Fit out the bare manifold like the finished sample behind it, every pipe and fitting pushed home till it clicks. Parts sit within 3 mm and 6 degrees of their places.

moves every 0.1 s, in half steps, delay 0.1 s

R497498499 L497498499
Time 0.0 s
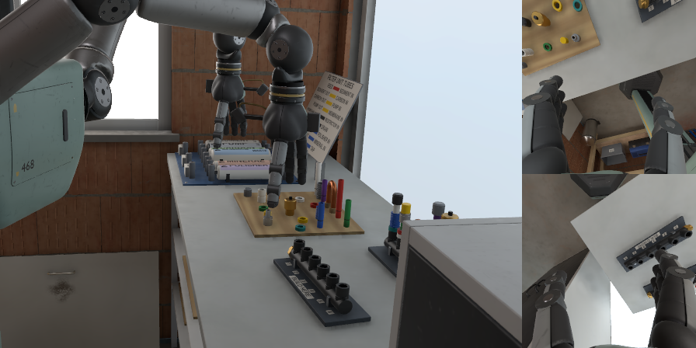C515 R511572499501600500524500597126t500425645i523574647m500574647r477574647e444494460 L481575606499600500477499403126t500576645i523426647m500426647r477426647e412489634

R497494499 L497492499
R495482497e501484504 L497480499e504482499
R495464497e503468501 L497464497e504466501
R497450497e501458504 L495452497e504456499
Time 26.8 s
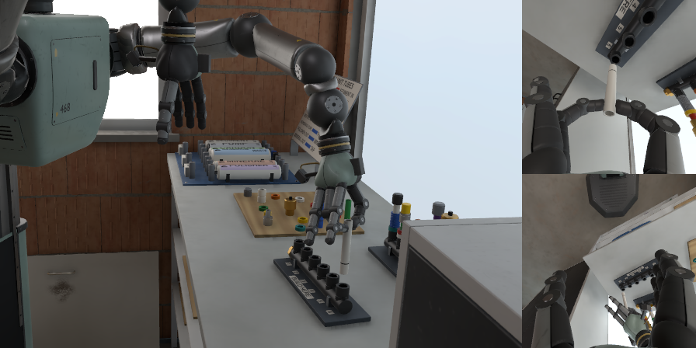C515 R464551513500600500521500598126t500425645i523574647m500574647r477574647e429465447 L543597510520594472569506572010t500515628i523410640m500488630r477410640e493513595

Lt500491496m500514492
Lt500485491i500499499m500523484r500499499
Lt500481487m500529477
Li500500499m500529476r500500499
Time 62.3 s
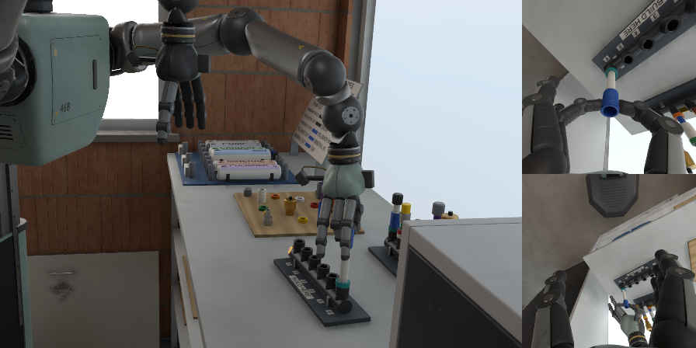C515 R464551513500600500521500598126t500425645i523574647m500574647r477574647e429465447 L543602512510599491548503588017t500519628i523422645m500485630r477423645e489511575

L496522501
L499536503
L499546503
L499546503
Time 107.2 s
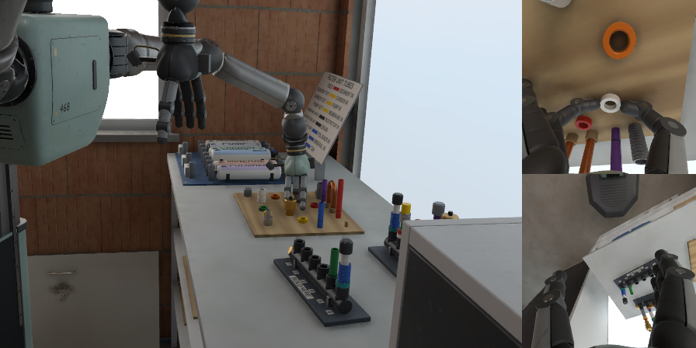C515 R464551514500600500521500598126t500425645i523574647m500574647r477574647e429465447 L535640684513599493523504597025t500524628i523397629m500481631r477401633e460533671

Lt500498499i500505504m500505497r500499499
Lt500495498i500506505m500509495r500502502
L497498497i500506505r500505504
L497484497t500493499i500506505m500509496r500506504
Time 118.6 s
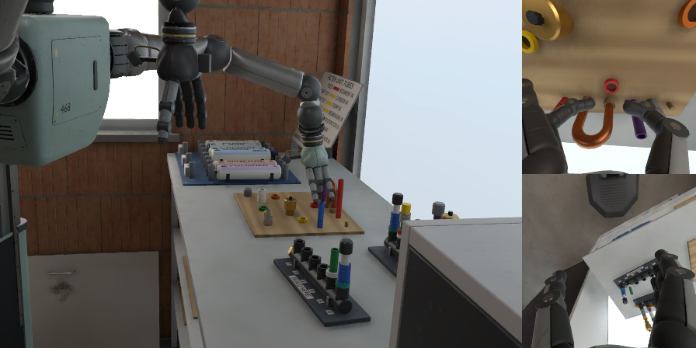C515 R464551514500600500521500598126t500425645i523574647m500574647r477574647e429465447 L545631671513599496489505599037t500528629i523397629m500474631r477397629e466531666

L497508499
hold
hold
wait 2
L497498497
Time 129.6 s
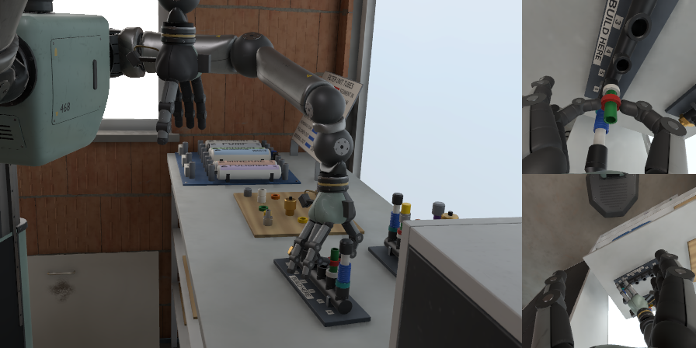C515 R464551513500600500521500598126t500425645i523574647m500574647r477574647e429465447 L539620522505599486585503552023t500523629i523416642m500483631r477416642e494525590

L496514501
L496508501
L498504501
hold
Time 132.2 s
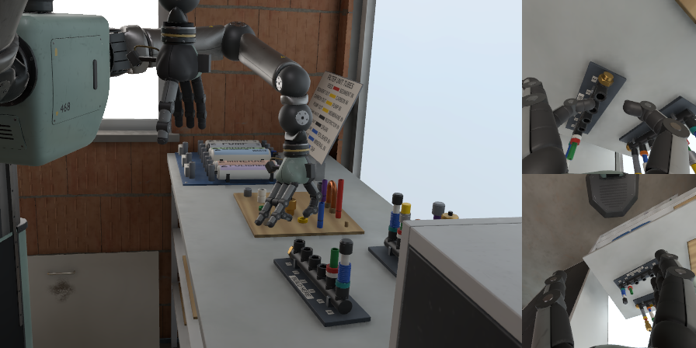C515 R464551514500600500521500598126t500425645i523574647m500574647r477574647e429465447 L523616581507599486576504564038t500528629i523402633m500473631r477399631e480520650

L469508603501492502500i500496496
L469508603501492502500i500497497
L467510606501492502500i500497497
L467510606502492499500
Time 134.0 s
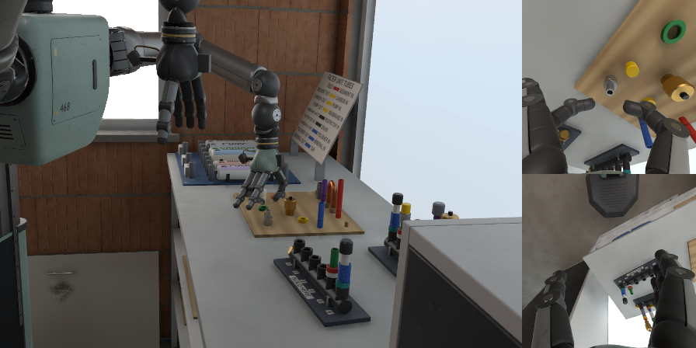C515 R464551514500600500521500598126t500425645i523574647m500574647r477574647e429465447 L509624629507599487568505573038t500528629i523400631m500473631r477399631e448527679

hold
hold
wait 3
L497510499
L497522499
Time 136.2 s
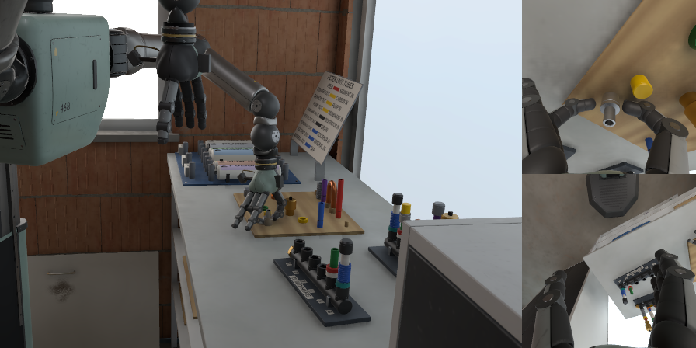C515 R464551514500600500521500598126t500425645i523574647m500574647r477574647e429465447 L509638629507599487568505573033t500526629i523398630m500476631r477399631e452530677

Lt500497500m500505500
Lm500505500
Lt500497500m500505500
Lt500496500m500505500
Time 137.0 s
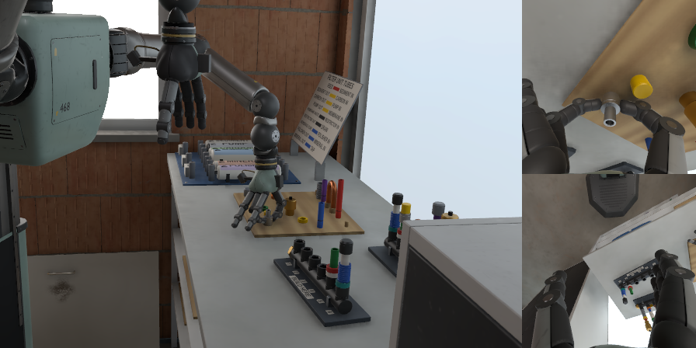C515 R464551514500600500521500598126t500425645i523574647m500574647r477574647e429465447 L509638629507599487568505573021t500522629i523399630m500484630r477402633e452530677

L497490499t500490496i500506505m500513494r500506504
L497476499i500506505r500506504
L499452492i500507505m500513494r500505503
L503428478m500514493r500507504
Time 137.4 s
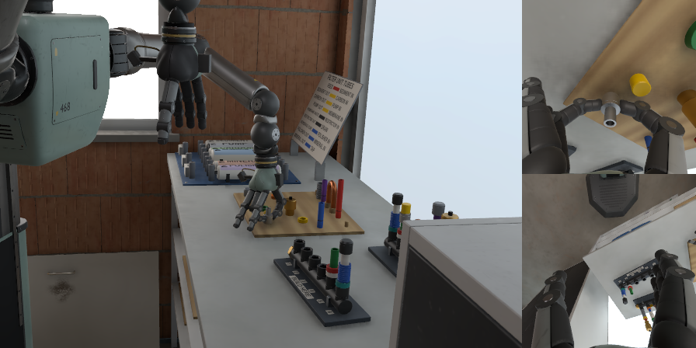C515 R464551514500600500521500598126t500425645i523574647m500574647r477574647e429465447 L509635629507599487568505573019t500521629i523406637m500484630r477409638e450529678

L510416459500504500500e515474489
L515422436500508500500i500504503r500507504e537472477
L523434417500510500500i500505503r500506503e555470463
L526454405501512502500
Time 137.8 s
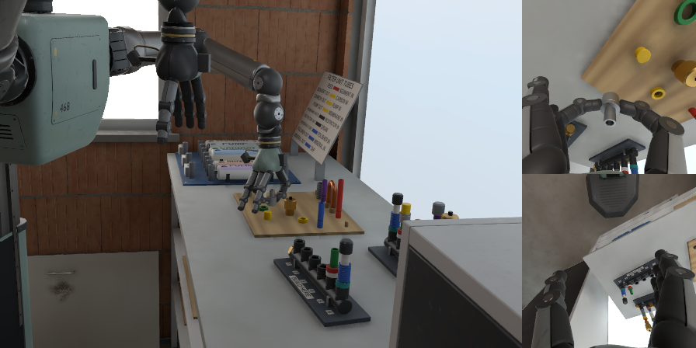C515 R464551514500600500521500598126t500425645i523574647m500574647r477574647e429465447 L512618619507599486571505570019t500521629i523411640m500484630r477416643e457523674

L527466403501514502500i500501500r500504502
L526474399500516500500i500501500r500503501
L524480399500516500500i500502501r500503501
L526482399497516499500i500504502
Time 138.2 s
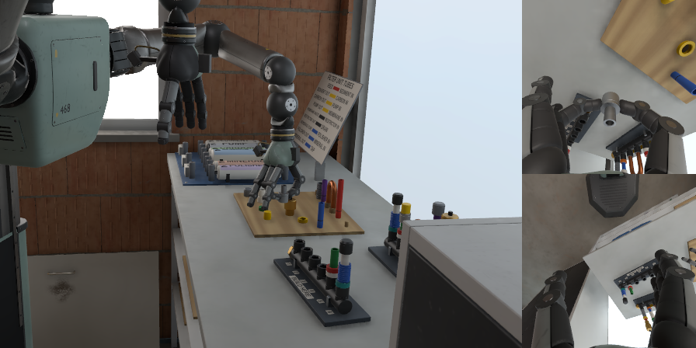C515 R464551514500600500521500598126t500425645i523574647m500574647r477574647e429465447 L518612597504599486578505562019t500521629i523415642m500484630r477421645e472519660

L525482397497518499500e560482419
L524482399500518500500
L527480396499518498500i500503501
L527482396499518498500
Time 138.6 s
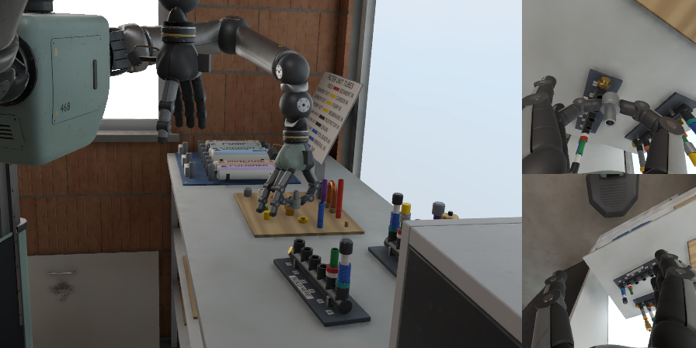C515 R464551514500600500521500598126t500425645i523574647m500574647r477574647e429465447 L524608575502599485586505551019t500521629i523419644m500484630r477423645e484516642

L527480396500516500500
L524480399500516500500i500502501
L525480397499516498500
L526482399499514498500e520490394
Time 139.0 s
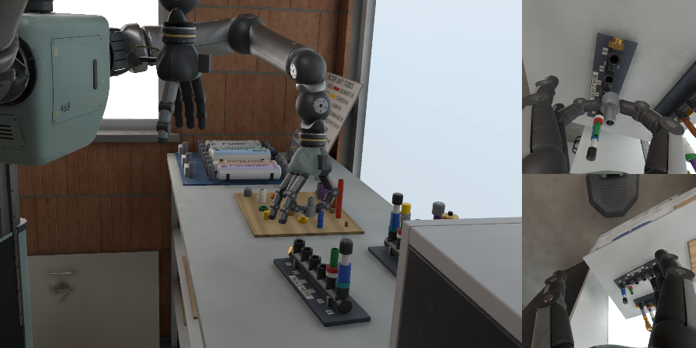C515 R464551514500600500521500598126t500425645i523574647m500574647r477574647e429465447 L530605553501599485592505540019t500521629i523422645m500484630r477423645e492514621

L524484401499512498500e514490388
L524484406499512498500
L519490418500510500500
L516496434500506500500
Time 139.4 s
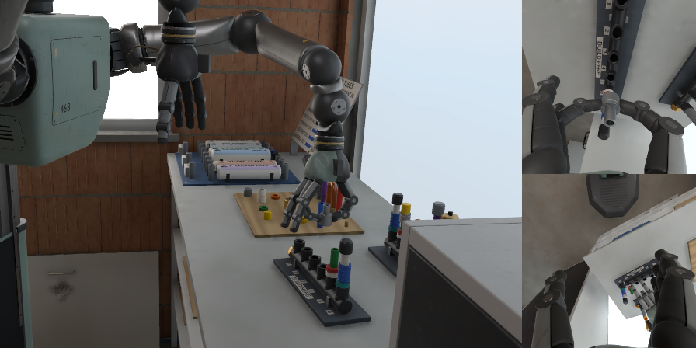C515 R464551513500600500521500598126t500425645i523574647m500574647r477574647e429465447 L536602531499599485595505531019t500521629i523423645m500484630r477423645e493512598

L510502454499504498500
L506504473
L501506489
hold
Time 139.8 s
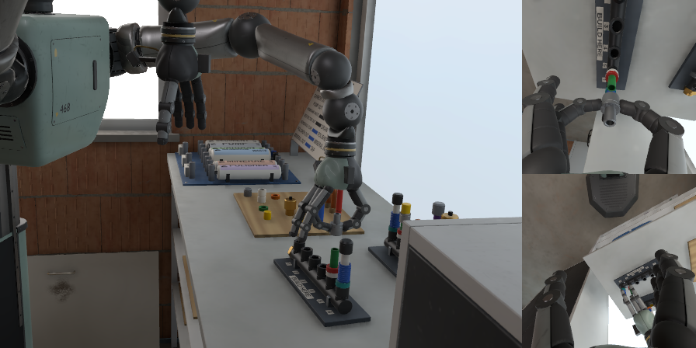C515 R464551513500600500521500598126t500425645i523574647m500574647r477574647e429465447 L539603522499599485596505528019t500521629i523423645m500484630r477423645e493514589

hold
hold
hold
hold
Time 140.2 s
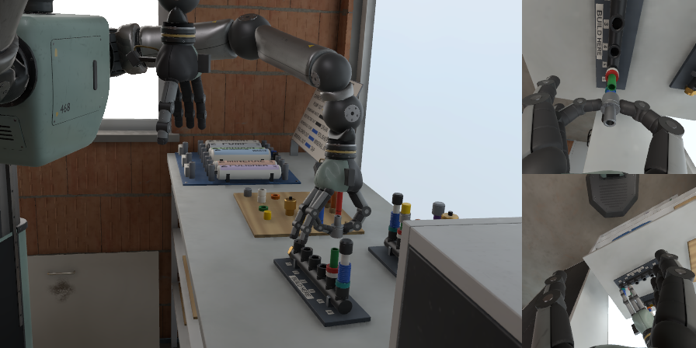C515 R464551513500600500521500598126t500425645i523574647m500574647r477574647e429465447 L539603522500599485596505528019t500521629i523423645m500484630r477423645e493514589

hold
L497498505
hold
hold
hold
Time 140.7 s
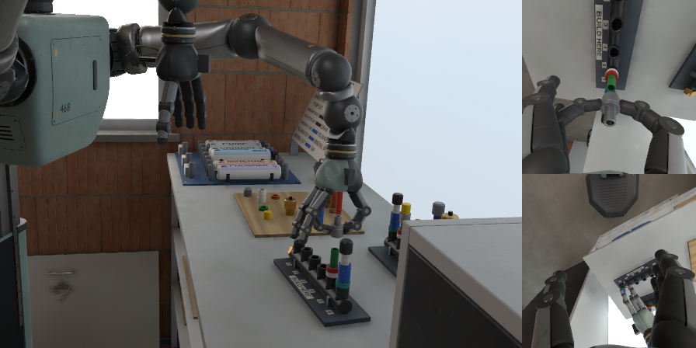C515 R464551513500600500521500598126t500425645i523574647m500574647r477574647e429465447 L539603523500599485596505528019t500521629i523422645m500484630r477422645e493514590

Lt500486492i500497499m500521487r500497499
Lt500480487m500530478
Li500499499r500499500
Lt500479487i500501500m500531477
Lr500502501
Lt500479486i500501500
L498500501
L498508501
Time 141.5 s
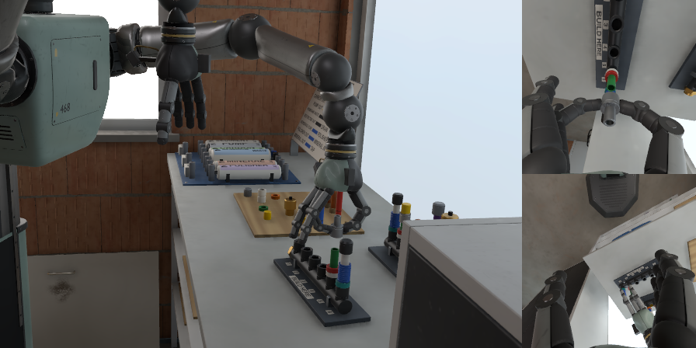C515 R464551513500600500521500598126t500425645i523574647m500574647r477574647e429465447 L539603523500599485596505528019t500520629i523422645m500484631r477422645e493514590

L496518501502500499500
L496524501
L496524501
L498520501
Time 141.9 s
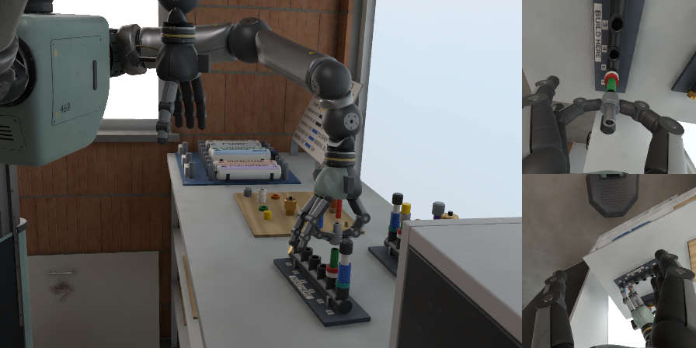C515 R464551513500600500521500598126t500425645i523574647m500574647r477574647e429465447 L539608522500599486596504528019t500520629i523422645m500484631r477422645e493517589

L498516501
L496514501
L496510501
L496504501
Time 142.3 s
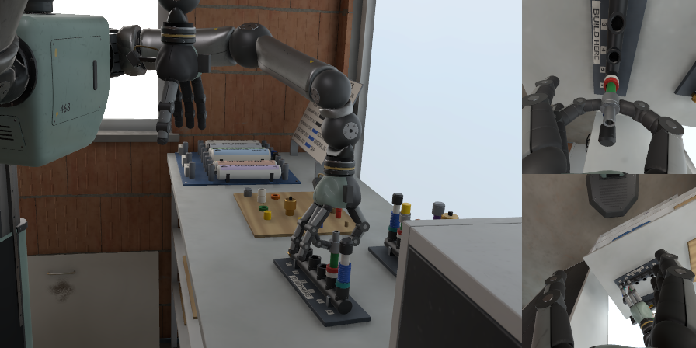C515 R464551513500600500521500598126t500425645i523574647m500574647r477574647e429465447 L539612522500599486596504528019t500520629i523422645m500484631r477422645e493519588

hold
hold
hold
L498508501t500489494m500518490
L499516503t500499500m500501500
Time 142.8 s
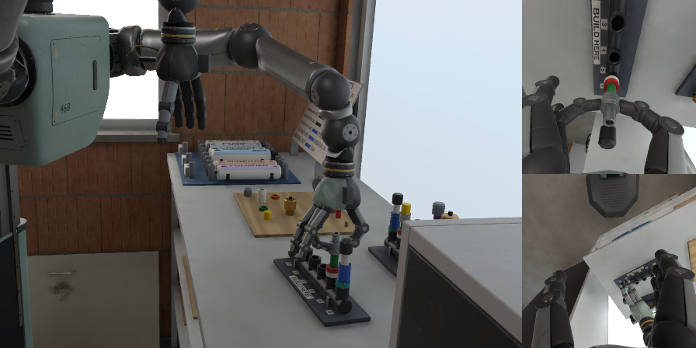C515 R464551513500600500521500598126t500425645i523574647m500574647r477574647e429465447 L539613522500599486596504528019t500520629i523422645m500484631r477422645e493520588

L497512503t500501500m500500501
Lt500501500m500499500
L496502501t500501500
Lt500501500i500498499m500499499r500498499
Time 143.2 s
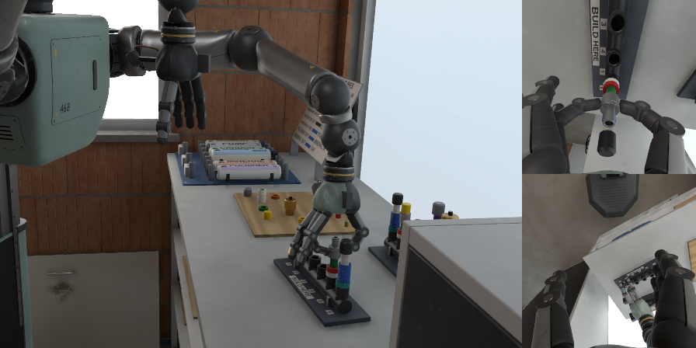C515 R464551513500600500521500598126t500425645i523574647m500574647r477574647e429465447 L539614522500599486596504528022t500522629i523422645m500482631r477422645e493521588

Lt500505500i500497499m500495499r500497499
L498496501t500507500i500487493m500492499r500487493
L498484501t500506500i500483490m500494500r500484490
L498472501t500501500i500484490m500497500r500484489
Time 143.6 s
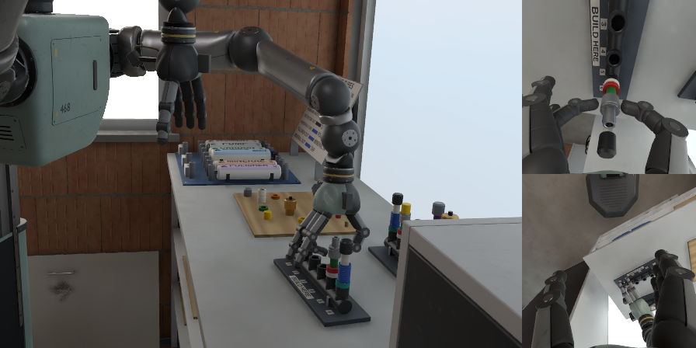C515 R464551513500600500521500598126t500425645i523574647m500574647r477574647e429465447 L539614522500599486596504528034t500527629i523411639m500476630r477411640e493520588

L497460503i500488491r500489492
L497456503499500503500t500498500i500492494r500492494
L497462503m500501500r500495496
L496476501
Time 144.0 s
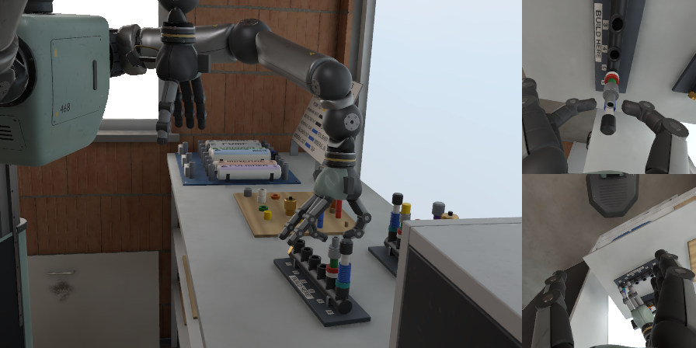C515 R464551513500600500521500598126t500425645i523574647m500574647r477574647e429465447 L539605523499599485596505528033t500526628i523398630m500476630r477399630e493516589

hold
L498496501
hold
hold
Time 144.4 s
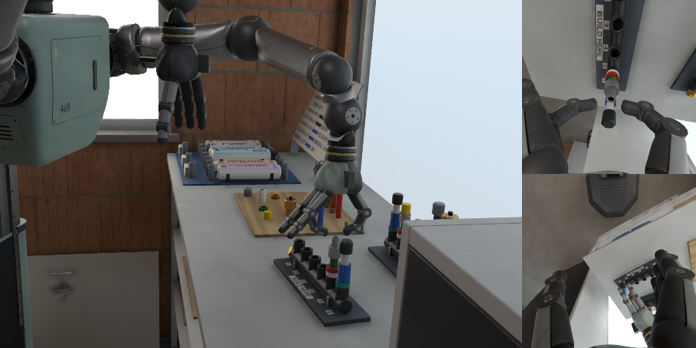C515 R464551513500600500521500598126t500425645i523574647m500574647r477574647e429465447 L539604522499599485596505528032t500526628i523398630m500477630r477398630e493515589

Lt500499500i500500499m500501500
Lt500496500m500505500
hold
Lt500496500m500505500
Lt500497500m500505500
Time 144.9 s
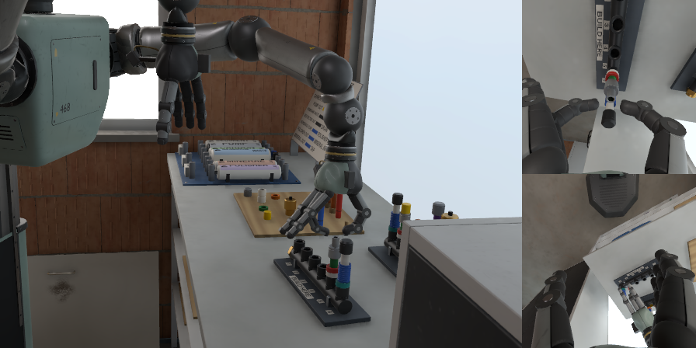C515 R464551513500600500521500598126t500425645i523574647m500574647r477574647e429465447 L539604522499599485596505528025t500523629i523401633m500481630r477398630e493515589

Lt500497500m500505500
Lt500497500m500505500
Lt500496500m500505500
Lt500496500m500505500
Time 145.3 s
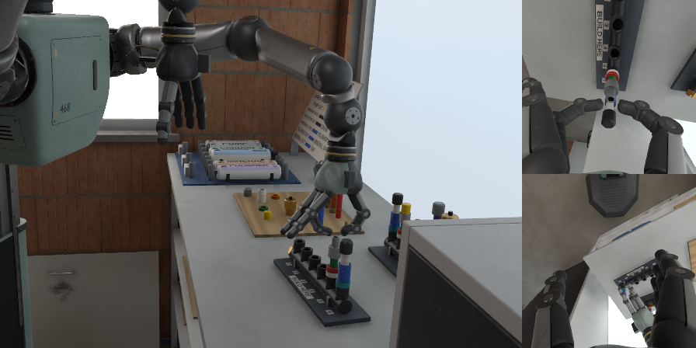C515 R464551513500600500521500598126t500425645i523574647m500574647r477574647e429465447 L539604522499599485596505528016t500520629i523402633m500486630r477398630e493515589

Lt500496500m500505500
Lt500496500m500505500
Lt500495500m500505500
Lt500495499m500505500
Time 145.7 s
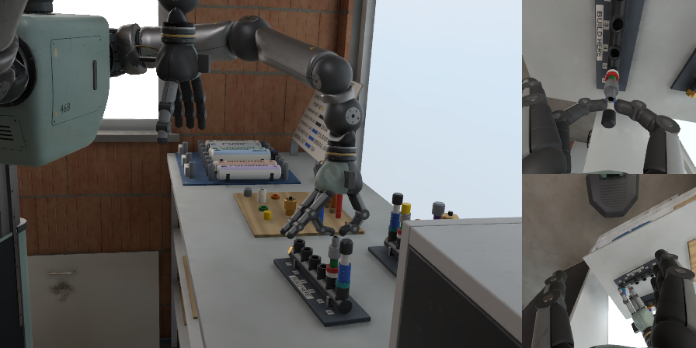C515 R464551513500600500521500598126t500425645i523574647m500574647r477574647e429465447 L539604522499599485596505528006t500516629i523402633m500492631r477398630e493515589

Lt500495499
Lt500495499
L496500501t500496500
L496506501t500495500
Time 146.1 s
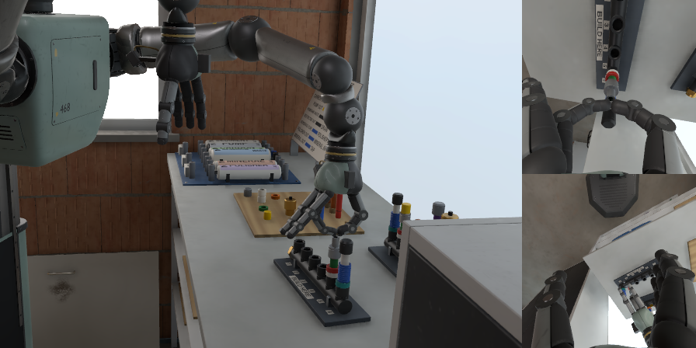C515 R464551513500600500521500598126t500425645i523574647m500574647r477574647e429465447 L539604522499599485596505528000t500511629i523402633m500495631r477398630e493515589

L496530501t500498500
L498550501t500498499i500497497m500504498r500501501
L496550501t500492495i500499499m500517490r500502502
L494546502t500484490i500501501m500528479r500505504
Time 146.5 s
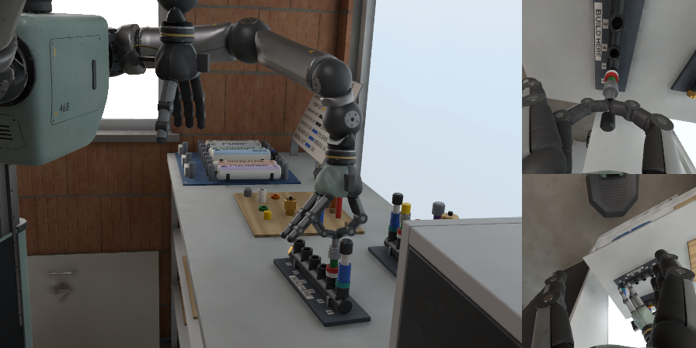C515 R463551514501600500521500598126t500425645i523574647m500574647r477574647e429465447 L539606522500599485596504529000t500508626i523403634m500494628r477398630e493517588

Lt500480487i500503502m500533472r500507506
Li500504503m500532474r500507505
L494538502t500481489i500504503m500532475r500505504
L494516502t500489494i500499500m500523485r500501500
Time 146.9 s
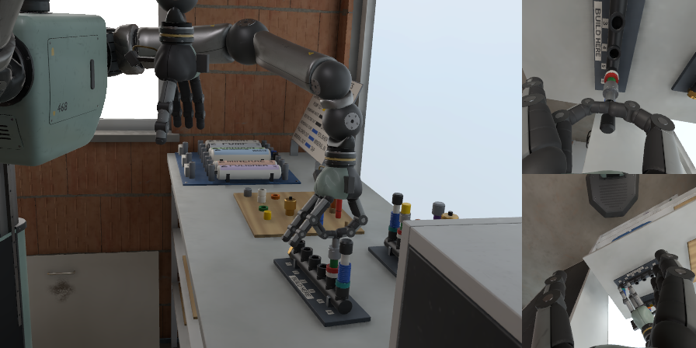C515 R463551514500600500521500598126t500425645i523574647m500574647r477574647e429465447 L539607522500599485596505529000t500507624i523406637m500495626r477406636e493517588

L494494502t500504502i500494495m500501499r500494495
L496480501t500515504m500484503r500492493
L494466506t500516504m500481503r500492493
L485454530497498499500i500495496e501466540
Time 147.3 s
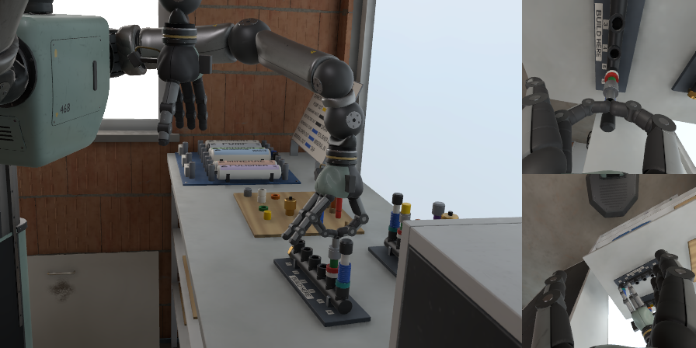C515 R465551513500600500521500598126t500425645i523574647m500574647r477574647e429465447 L539605522498599486596506528008t500514627i523405636m500489628r477401632e493515589

L479456558497496499500e502468565
L477476583500492500500m500497501
L478498598501488502500i500496496
L476510601500486500500i500496497
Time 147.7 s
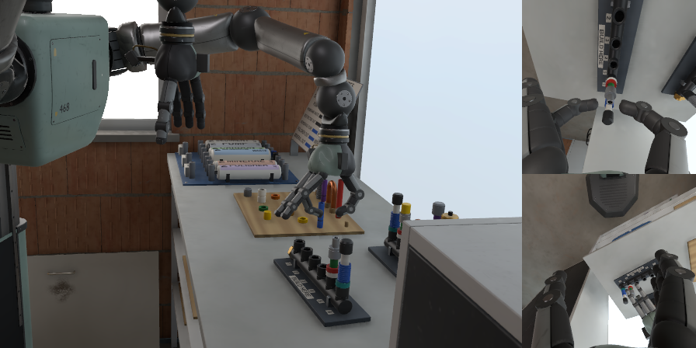C515 R463551513500600500521500598126t500425645i523574647m500574647r477574647e429465447 L535598533500599485595505532028t500523629i523401632m500478630r477398629e493510603

L474516601500484500500
L472520600501482502500
L470520600501482502500
L472520600500482500500e469512590
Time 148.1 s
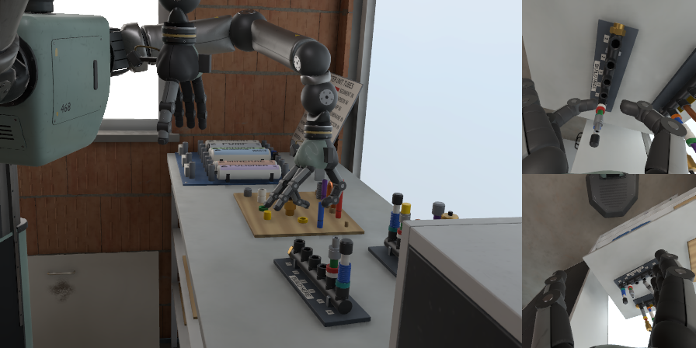C515 R464551514500600500521500598126t500425645i523574647m500574647r477574647e429465447 L530602558501599485589505544030t500524629i523398630m500477631r477398629e488513632

L474520599500480500500e464510583
L473522602500478500500e459512581
L474522599500478500500
L473520597502480499500
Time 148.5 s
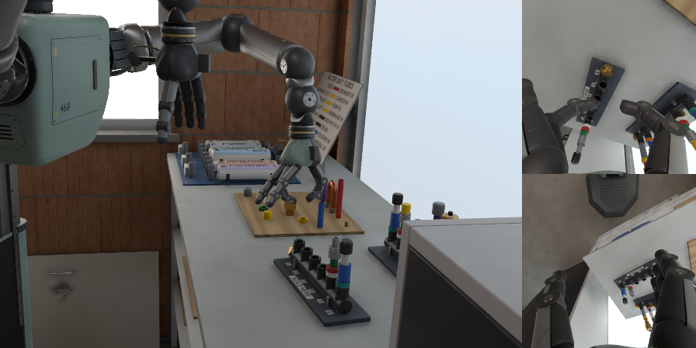C515 R464551514500600500521500598126t500425645i523574647m500574647r477574647e429465447 L524607580504599485582506558030t500524629i523397629m500477631r477398629e479516651

L472520600503480501500
L471520598501480502500
L471522596500480500500
L471522598500480500500
